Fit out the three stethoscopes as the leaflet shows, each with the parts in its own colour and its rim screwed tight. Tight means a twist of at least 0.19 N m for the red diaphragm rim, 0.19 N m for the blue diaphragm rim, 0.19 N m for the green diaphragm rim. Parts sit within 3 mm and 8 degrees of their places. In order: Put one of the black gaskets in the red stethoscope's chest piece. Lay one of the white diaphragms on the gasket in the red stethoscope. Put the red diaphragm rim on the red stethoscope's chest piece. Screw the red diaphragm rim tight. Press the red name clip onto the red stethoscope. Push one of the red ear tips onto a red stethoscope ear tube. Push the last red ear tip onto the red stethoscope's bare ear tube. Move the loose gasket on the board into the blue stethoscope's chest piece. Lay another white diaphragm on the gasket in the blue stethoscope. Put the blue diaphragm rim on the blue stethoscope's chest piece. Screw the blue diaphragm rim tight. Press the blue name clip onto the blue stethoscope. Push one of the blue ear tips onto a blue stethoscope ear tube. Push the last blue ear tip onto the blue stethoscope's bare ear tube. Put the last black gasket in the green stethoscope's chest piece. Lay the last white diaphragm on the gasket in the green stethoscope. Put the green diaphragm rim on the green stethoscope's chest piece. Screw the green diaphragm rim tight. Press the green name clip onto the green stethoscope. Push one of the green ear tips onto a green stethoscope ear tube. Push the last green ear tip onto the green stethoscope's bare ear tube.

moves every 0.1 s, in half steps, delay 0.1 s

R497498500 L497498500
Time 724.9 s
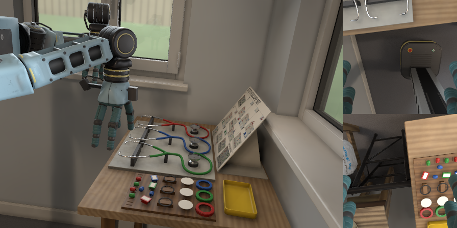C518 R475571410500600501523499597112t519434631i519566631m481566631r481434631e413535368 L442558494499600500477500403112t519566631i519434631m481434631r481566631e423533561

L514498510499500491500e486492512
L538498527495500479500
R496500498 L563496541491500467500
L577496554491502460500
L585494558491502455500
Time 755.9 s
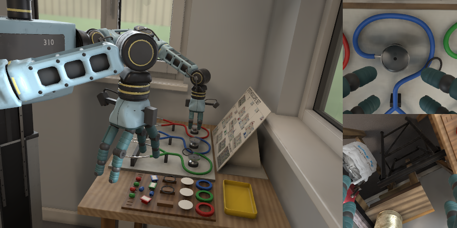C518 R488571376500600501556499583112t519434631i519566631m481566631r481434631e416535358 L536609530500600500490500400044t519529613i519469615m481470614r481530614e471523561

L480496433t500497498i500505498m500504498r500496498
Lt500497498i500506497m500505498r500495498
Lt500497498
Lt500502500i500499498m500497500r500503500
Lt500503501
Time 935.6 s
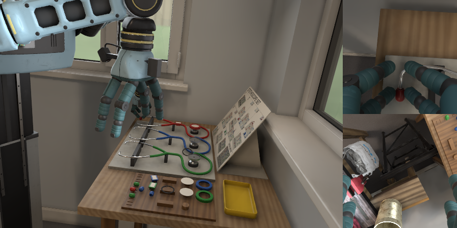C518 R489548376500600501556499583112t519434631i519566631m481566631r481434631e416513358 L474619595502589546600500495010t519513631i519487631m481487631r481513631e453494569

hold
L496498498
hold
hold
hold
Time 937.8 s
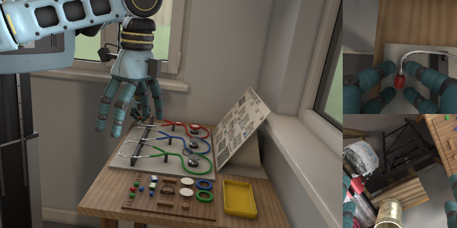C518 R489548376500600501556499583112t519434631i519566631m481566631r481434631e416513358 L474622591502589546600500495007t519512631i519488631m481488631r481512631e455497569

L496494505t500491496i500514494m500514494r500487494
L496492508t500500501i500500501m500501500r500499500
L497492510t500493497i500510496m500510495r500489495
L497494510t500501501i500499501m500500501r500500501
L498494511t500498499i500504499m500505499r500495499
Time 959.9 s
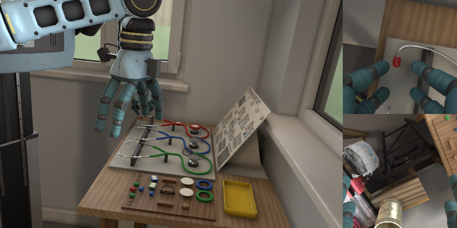C518 R488548376500600501556499583112t519434631i519566631m481566631r481434631e416513358 L476611583498591542600498508025t519520631i519480631m481479631r481521631e449490569

L518492363482460495500e511526502
L519492360482460495500
L519494357482460495500
L517494356483460493500
L518494358483460493500
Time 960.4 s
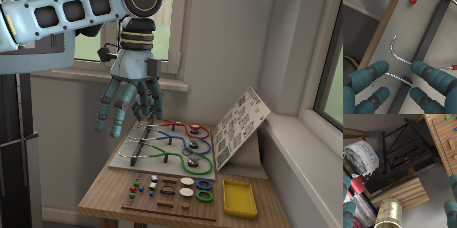C518 R488548376500600501556499583112t519434631i519566631m481566631r481434631e416513358 L480610557492595530594497535025t519521631i519479631m481479631r481521631e451494569

L519492360483460493500
L516492362482460495500
L511494363484460494500
L504498360485460493500
L497502360490460492500
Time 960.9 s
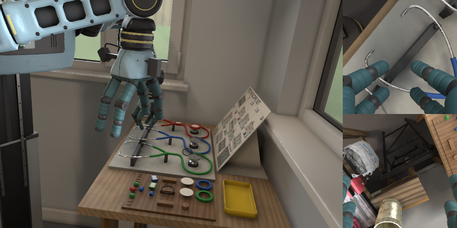C518 R489548376500600501556499583112t519434631i519566631m481566631r481434631e416513358 L483609529490598517581498559025t519521631i519479631m481479631r481521631e460502567

L493506358491458491500
L491508358493458490500
L491512358493458490500
L490514360494458492500e581556421
L489514359494458492500
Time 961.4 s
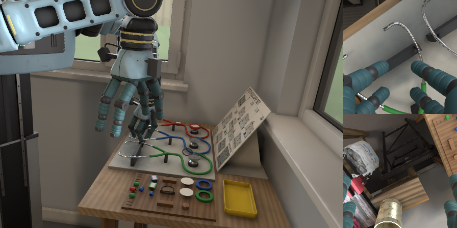C518 R489548376500600501556499583112t519434631i519566631m481566631r481434631e416513358 L483611501492599509561498579025t519521631i519479631m481479631r481521631e474512558

L490510360494458492500
L491508372494462492500
L491506386494466492500
L491506396494470492500e517568434
L490508402494472492500e480612451
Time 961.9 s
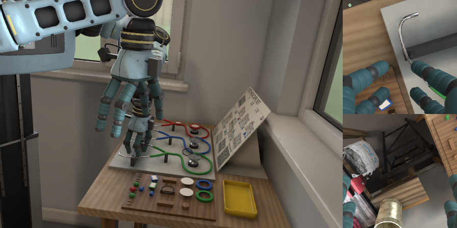C518 R489548376500600501556499583112t519434631i519566631m481566631r481434631e416513358 L481613475495600505538498593025t519521631i519479631m481479631r481521631e488523540

L491510404495472493500e446646457
L492514408495470493500e423658454
L492530408497470495500e416646436
L488546410498474494500e423624422
L487554422499480496500
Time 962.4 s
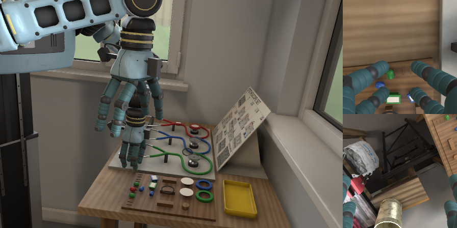C518 R488548376500600501556499583112t519434631i519566631m481566631r481434631e416513358 L480615455498600501520499598025t519521631i519479631m481479631r481521631e480547529

L486550439
L491534462
L495520482
hold
hold
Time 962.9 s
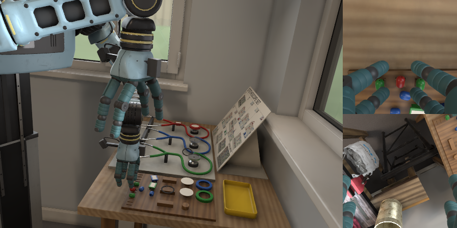C518 R488548376500600501556499583112t519434631i519566631m481566631r481434631e416513358 L478624443500600501511499599025t519521631i519479631m481479631r481521631e473559518

hold
hold
hold
L498498501
hold
L500498503
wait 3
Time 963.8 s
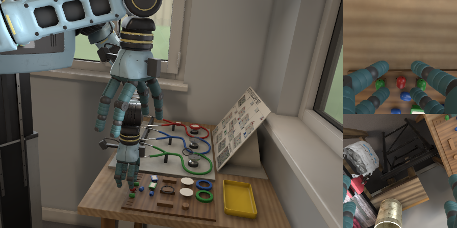C518 R488548376500600501556499583112t519434631i519566631m481566631r481434631e416513358 L479624443500600501512499599025t519521631i519479631m481479631r481521631e473559518

L496508505500512500500t500497499i500503499m500502499r500498499
L497516510500522500500t500495499i500506499m500505499r500495499
L497520510500520500500t500498499i500502499m500501500r500499500
L497518507t500497499i500504499m500504499r500496499
Lt500499500i500501500m500500501r500500501
Lt500497499i500504499m500503499r500497499
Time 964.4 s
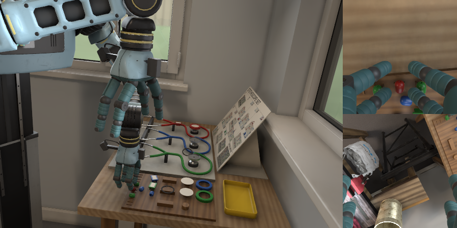C518 R488548376500600501556499583112t519434631i519566631m481566631r481434631e416513358 L478627444500600501521499598018t519517630i519483630m481482630r481518630e473559519

L497502500t500498500
Lt500501500i500501500m500501500r500499500
Lt500499500i500502500m500503500r500497500
Lt500501501i500500501m500500501r500500501
Lt500498500i500502500m500502500r500498500
L498504501t500502501i500497501m500498501r500502501
L498510501
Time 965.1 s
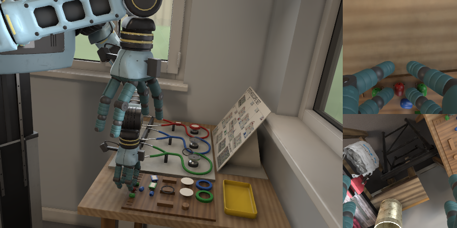C518 R488548376500600501556499583112t519434631i519566631m481566631r481434631e416513358 L478628444500600501521499598013t519515631i519486630m481485630r481515630e473559519

L498512501
L497512500
hold
hold
hold
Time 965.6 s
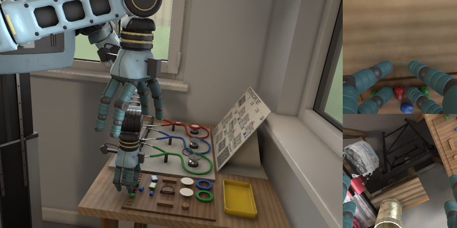C518 R488548376500600501556499583112t519434631i519566631m481566631r481434631e416513358 L478630444500600501521499598017t519517631i519484631m481483631r481516631e472559519

hold
hold
hold
L498502501
hold
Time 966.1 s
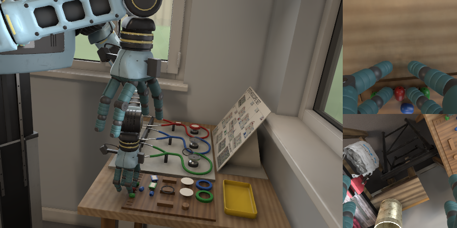C518 R488548376500600501556499583112t519434631i519566631m481566631r481434631e416513358 L478630444500600501521499598017t519517631i519484631m481484631r481516631e472559519

hold
Lt500496500i500503500m500503500r500497500
Lt500497499i500504499m500505499r500495499
Lt500497499i500505499
Lt500497499i500505499m500505499r500495499
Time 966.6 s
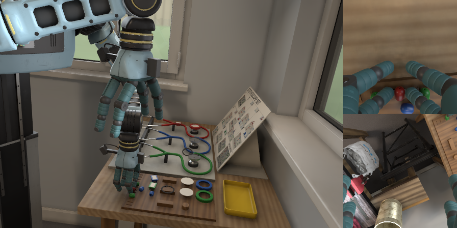C518 R488548376500600501556499583112t519434631i519566631m481566631r481434631e416513358 L478630444500600501521499598012t519514631i519486631m481486631r481514631e472559519

Lm500504499r500496499
hold
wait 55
L497494500i500499500r500497499
L498486501t500501500m500503499
L498470501r500498499
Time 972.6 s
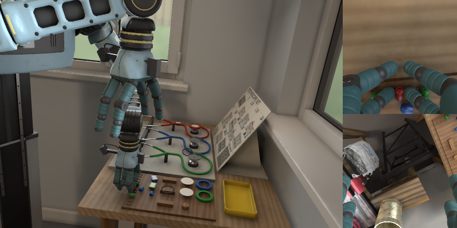C518 R488548376500600501556499583112t519434631i519566631m481566631r481434631e416513358 L478630444500600501521499598005t519511630i519490630m481487630r481513631e472559519

L500456507500502500500i500499500m500502499
L502440530500508500500
L506428561500514500500
L510426591500522500500
L512432611500528500500
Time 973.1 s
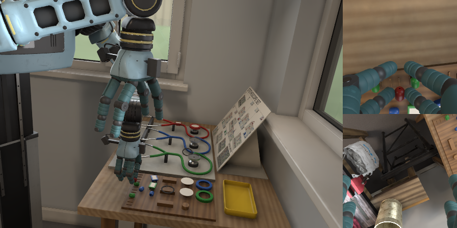C518 R488548376500600501556499583112t519434631i519566631m481566631r481434631e416513358 L479621448500600500524499597007t519512630i519489630m481486630r481513630e474556523

L512450626500534500500
L511470634501538502500
L510484640503542500500
L511488641503544500500
L511490641503544500500
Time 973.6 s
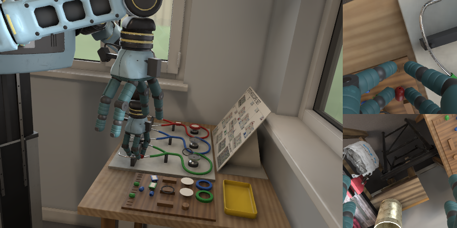C518 R489548376500600501556499583112t519434631i519566631m481566631r481434631e416513358 L482612472501600500545500589007t519512630i519489630m481486630r481513630e475539546

L513488640501544502500
L513488637500544500500
L514486635500544500500
L512484636500544500500
L509484638500544500500
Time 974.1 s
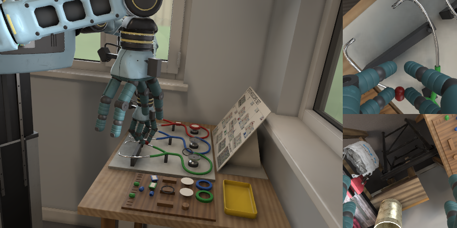C518 R489548377500600501556499583112t519434631i519566631m481566631r481434631e416513358 L485611499501600500570500572007t519512630i519489630m481486630r481513630e473510560

L500490639502544499500
L492496638502544499500
L480502639502544499500m500502500
L473504639503542500500
L470504638503544500500
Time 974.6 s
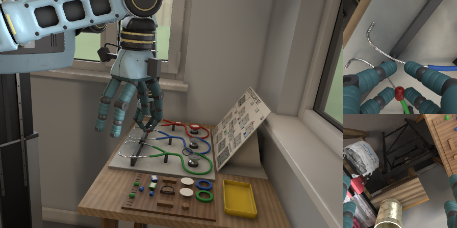C518 R489548376500600501556499583112t519434631i519566631m481566631r481434631e416513358 L486610526501600499588500548007t519512630i519489630m481486630r481513630e469486559

L469504637500544500500
L466504633500544500500
L465504635502544499500
L465504635502544499500
L465506635502544499500
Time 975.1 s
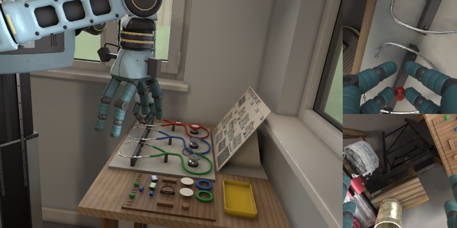C518 R489548376500600501556499583112t519434631i519566631m481566631r481434631e416513358 L480611552500600499598500520007t519512630i519489630m481486631r481513630e471478554

L464514630502540499500
L466524622500536500500
L472534600501526502500
L480536575503518500500
L487528544
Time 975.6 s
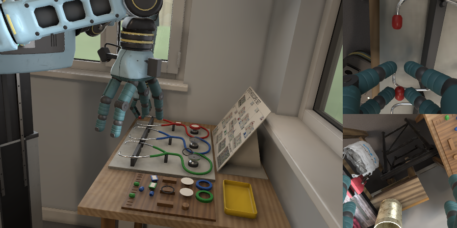C518 R489548377500600501556499583112t519434631i519566631m481566631r481434631e416513358 L474615577500600499600500494007t519512630i519489630m481487631r481513630e476486553

hold
hold
hold
hold
hold
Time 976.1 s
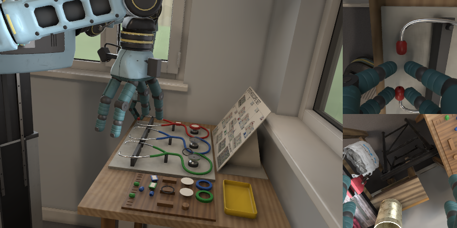C518 R489548376500600501556499583112t519434631i519566631m481566631r481434631e416513358 L473619582500600500600500490007t519512630i519489630m481487631r481513630e475490555

L500508500
L500516497
L500520497
L499516496
L498510497
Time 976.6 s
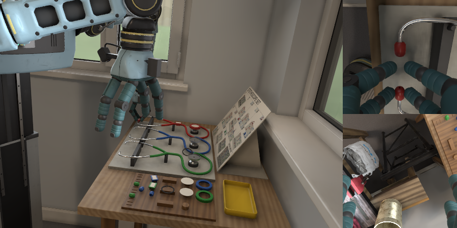C518 R489548376500600501556499583112t519434631i519566631m481566631r481434631e416513358 L474621582500600500600500490007t519512630i519489630m481487631r481513630e475492556

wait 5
L496498498
hold
hold
hold
L495498496
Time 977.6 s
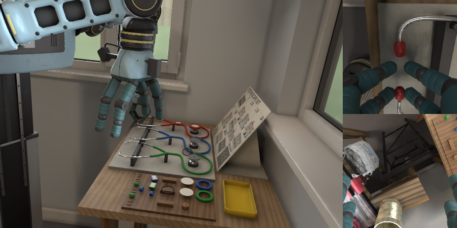C518 R489548376500600501556499583112t519434631i519566631m481566631r481434631e416513358 L474622582500600500600500490007t519512630i519489630m481487631r481513630e475493556

L495498493
L494498492
L496498491
hold
hold
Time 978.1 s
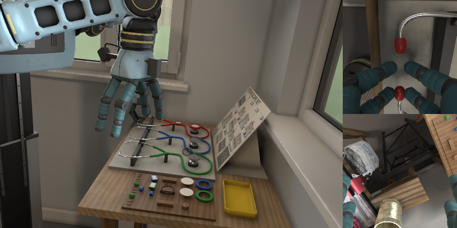C518 R489548377500600501556499583112t519434631i519566631m481566631r481434631e416513358 L473622581500600500600500490007t519512630i519489630m481486631r481513630e475492556

hold
hold
L496496498
L496494498
hold
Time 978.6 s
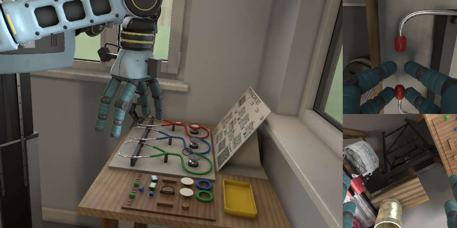C518 R489548377500600501556499583112t519434631i519566631m481566631r481434631e416513358 L473622581500600500600500490007t519512630i519489630m481486631r481513630e475492556

L496496498
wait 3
Li500499500m500501499r500499499
Lt500502501i500497501m500499500r500501500
L497500500t500504501i500496501m500498500r500503501
L496504501i500495501m500497500
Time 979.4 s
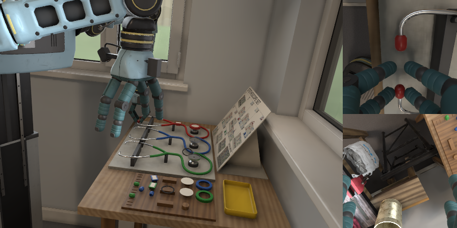C518 R489548376500600501556499583112t519434631i519566631m481566631r481434631e416513358 L473621580500600500600500490008t519513630i519488630m481486631r481514630e475492556

L496506501
hold
hold
L497500500
hold
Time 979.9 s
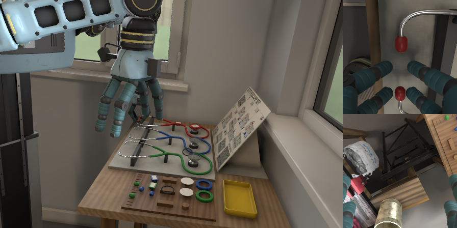C518 R489548376500600501556499583112t519434631i519566631m481566631r481434631e416513358 L473622581500600500600500490017t519516631i519483631m481483631r481516631e475493557

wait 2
L497498500t500499499i500502499m500502499r500497499
L498498501t500498499i500503499r500496499
Lt500499500i500501500m500501500r500498500
Lt500499500i500502500m500501500r500498499
hold
Lt500499500m500502500r500498499
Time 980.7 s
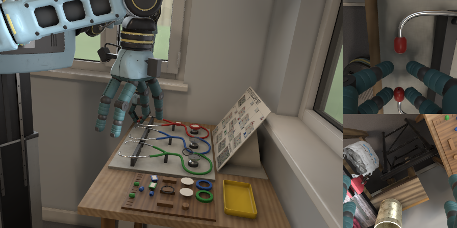C518 R489548376500600501556499583112t519434631i519566631m481566631r481434631e416513358 L473622581500600500600500490014t519515631i519485630m481484630r481514631e475493557

hold
Li500501500
Lt500499500r500498500
hold
Lt500496499i500505498m500507498r500494498
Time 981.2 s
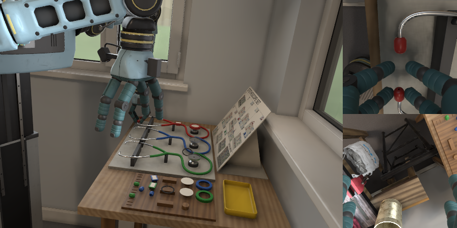C518 R489548376500600501556499583112t519434631i519566631m481566631r481434631e416513358 L473622581500600500600500490011t519514630i519487630m481485631r481513630e475493557

Lt500488495i500518492m500519491r500481491
Lt500480490i500529483m500531482r500469482
Lt500480488i500530480m500535477r500465476
Li500525482
hold
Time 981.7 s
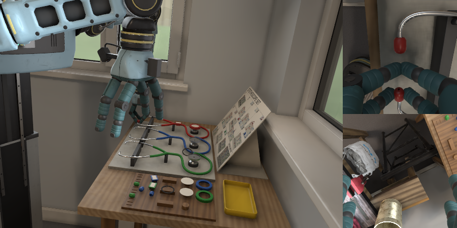C518 R489548376500600501556499583112t519434631i519566631m481566631r481434631e416513358 L474622581500600500600500490000t519506628i519496627m481487630r481511630e475493557

Lt500484490
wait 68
L496500498
L497500495
L497500492
L496500491
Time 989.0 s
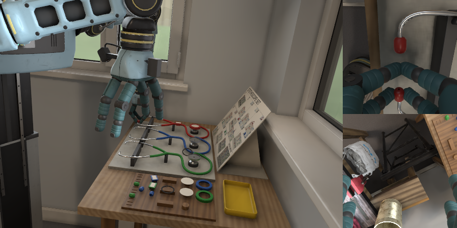C518 R489548377500600501556499583112t519434631i519566631m481566631r481434631e416513358 L474622581500600500600500490000t519506627i519496627m481488630r481511630e475493557

L496498488
L497498485
L496498483
L496500483
hold
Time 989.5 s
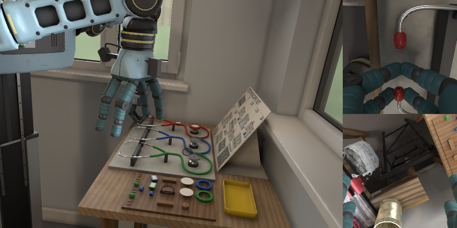C518 R489548377500600501556499583112t519434631i519566631m481566631r481434631e416513358 L473623579500600500600500490000t519506627i519496627m481488630r481511630e474492557

hold
L496498488
hold
hold
hold
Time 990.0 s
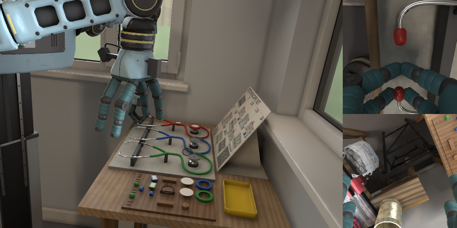C518 R489548377500600501556499583112t519434631i519566631m481566631r481434631e416513358 L473623578500600500600500490000t519506627i519496627m481488630r481511630e474492557

hold
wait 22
L497498500
L497498502
L498498504
hold
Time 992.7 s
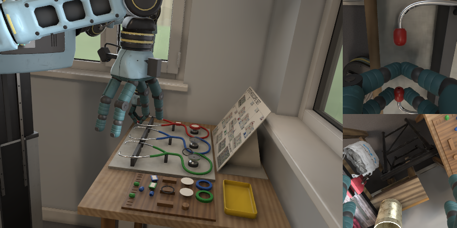C518 R489548376500600501556499583112t519434631i519566631m481566631r481434631e416513358 L473623579500600500600500490000t519506627i519496627m481488630r481511630e474492557

hold
hold
hold
hold
hold
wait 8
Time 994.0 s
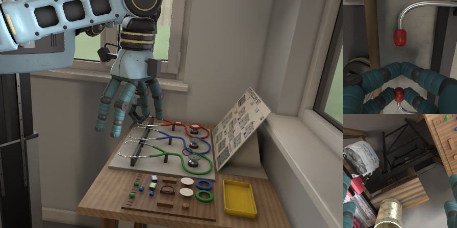C518 R489548376500600501556499583112t519434631i519566631m481566631r481434631e416513358 L473623579500600500600500490000t519506627i519496627m481488630r481511630e475493557

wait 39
Lt500487493i500520486m500530481r500470481
Lt500502499i500502497m500512493r500489493
Lt500521504i500479504m500488501r500513501
Lt500525503i500470504m500479501r500522501
Lt500523503m500477501r500525501
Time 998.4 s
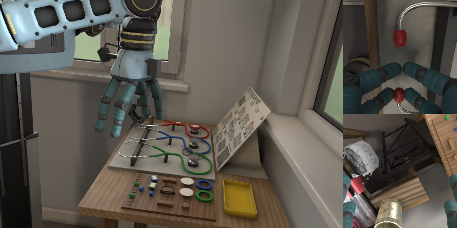C518 R489548376500600501556499583112t519434631i519566631m481566631r481434631e416513358 L473623579500600500600500490011t519516629i519489628m481484630r481515630e475493557

Li500483502m500484501r500517501
Lm500494500r500507500
Lr500501500
L498486497
L498464497e500468490
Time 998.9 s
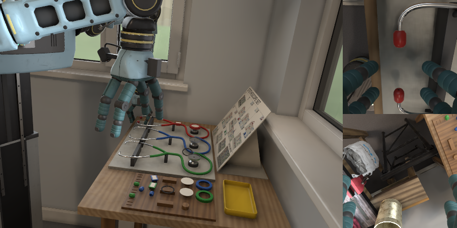C518 R489548376500600501556499583112t519434631i519566631m481566631r481434631e416513358 L473623579500600500600500490051t519534631i519467631m481466631r481534631e475493557

L502448479500502500500
L512446448500504500500
L524458415502506499500
L533474387503506500500
L539486370504508499500
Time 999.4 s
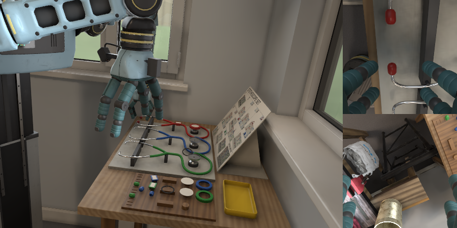C518 R488548376500600501556499583112t519434631i519566631m481566631r481434631e416513358 L476614571501600501599499488051t519534631i519467631m481466631r481534631e474484554

L542490361504508499500
L544490361504508499500e485502513
L546490363504508499500
L559492375504508499500
L581496392506510498500
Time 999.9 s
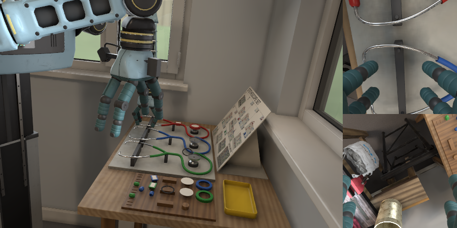C518 R488548377500600501556499583112t519434631i519566631m481566631r481434631e416513358 L485613545501600505599500483051t519534631i519467631m481466631r481534631e471481556

L603498413508510497500
L619502426508510497500
L628504435509510496500
L631504440509508496500
L629512447509508496500
